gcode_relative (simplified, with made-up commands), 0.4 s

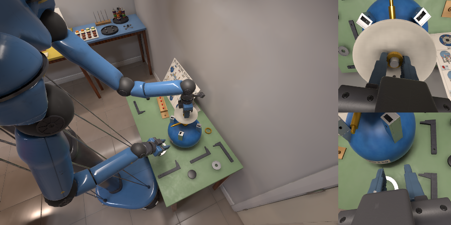R 365 -128 184, 68 21 -70, 24 -97 -5, 36. L 541 -44 286, 0 0 -100, 27 96 0, 29. Base. Camera 257 -518 1046, 21 56 -80, 92 -40 -4

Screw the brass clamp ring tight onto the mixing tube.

T2 G91 G1 X-0.2 Y-0.2 Z0.4 A0.1 B0.1 C2.3 S38.6
